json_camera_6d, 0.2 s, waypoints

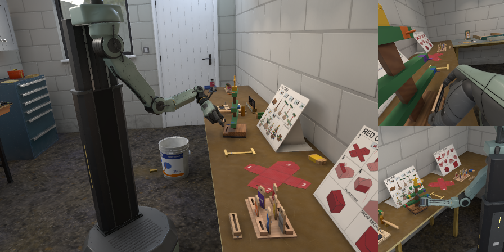R 205 -26 1667, 69 71 9, -21 32 -92, 52, tips 20 8 149, 19 104 150, 8 54 76, -13 52 67. Base. Camera 601, -6 -95 -32
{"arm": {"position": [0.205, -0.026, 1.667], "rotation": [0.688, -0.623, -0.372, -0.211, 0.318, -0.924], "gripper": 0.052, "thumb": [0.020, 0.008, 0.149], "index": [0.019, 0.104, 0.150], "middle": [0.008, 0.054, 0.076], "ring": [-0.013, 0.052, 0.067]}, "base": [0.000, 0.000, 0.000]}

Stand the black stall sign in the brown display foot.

{"arm": {"position": [0.220, -0.025, 1.689], "rotation": [0.691, -0.620, -0.371, -0.203, 0.326, -0.923], "gripper": 0.036, "thumb": [0.020, 0.024, 0.148], "index": [0.021, 0.088, 0.149], "middle": [0.008, 0.053, 0.076], "ring": [-0.013, 0.052, 0.067]}, "base": [0.000, 0.000, 0.000]}
